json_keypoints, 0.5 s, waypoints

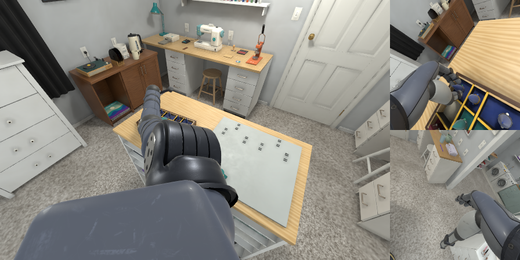R 496 -113 1293, 0 0 -100, 100 0 0, 96, tips 15 -12 123, 21 106 124, 4 106 125, -13 107 122, -28 104 102. L -37 908 912, -1 3 -100, 31 -95 -3, 14, tips 15 -32 125, 25 -61 126, 6 -61 126, -10 -43 56, -22 -42 51. Base. Head 79 46. Camera 65 80 1541, 13 68 -72, 98 -19 0
{"right": {"points": [496.1, -112.7, 1412.6, 438.0, -112.8, 1292.6, 554.0, -112.8, 1292.5], "thumb": [14.9, -12.1, 123.1], "index": [21.1, 105.7, 124.2], "middle": [3.9, 106.3, 125.3], "ring": [-12.5, 106.7, 121.6], "little": [-28.1, 104.4, 102.2]}, "left": {"points": [-35.5, 904.1, 1032.3, -31.2, 891.6, 911.7, -42.0, 924.2, 912.9], "thumb": [15.2, -31.7, 125.0], "index": [24.6, -60.7, 126.1], "middle": [6.0, -61.3, 125.5], "ring": [-10.3, -42.8, 55.7], "little": [-21.9, -41.8, 50.7]}, "base": [0.0, 0.0, 0.000], "head": [1.382, 0.805]}

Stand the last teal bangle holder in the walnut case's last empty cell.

{"right": {"points": [495.9, -113.4, 1412.6, 438.0, -113.4, 1292.6, 554.0, -113.4, 1292.6]}, "left": {"points": [-35.5, 904.1, 1053.6, -29.9, 887.9, 933.0, -43.2, 928.1, 934.4], "thumb": [15.2, -28.1, 124.0], "index": [23.6, -65.4, 125.1], "middle": [5.9, -65.0, 125.5], "ring": [-10.2, -39.8, 62.2], "little": [-20.9, -39.7, 58.2]}, "head": [1.381, 0.806]}
